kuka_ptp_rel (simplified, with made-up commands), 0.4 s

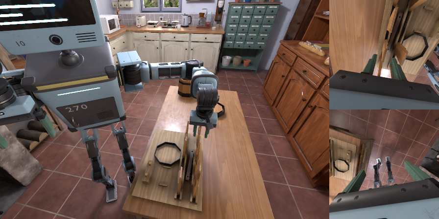R joints 127 27 -67 103 -70 115 -98, 417 -113 1185, 0 0 -100, 0 -100 0, 110. L joints 106 82 -79 108 90 -94 -7, 417 476 979, -1 1 -100, -53 -85 0, 40. Torso joints 436. Base. Camera 836 159 1510, -75 26 -61, 34 94 -2

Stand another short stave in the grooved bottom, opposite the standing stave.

L: PTP_REL {A1 -3.62, A2 0.09, A3 -1.52, A4 -0.09, A5 -1.93, A6 4.93, A7 -0.14}
